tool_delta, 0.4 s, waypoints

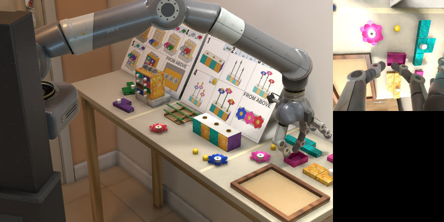R 369 820 1369, 6 100 4, 84 -7 54, 14, tips 0 -20 176, 30 124 157, 0 17 178, -30 124 157. Base. Camera 1680, -1 45 89, 100 2 0

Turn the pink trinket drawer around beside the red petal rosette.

R501498521500500501499t500500500i500500501m500500500r500500500 B500500500
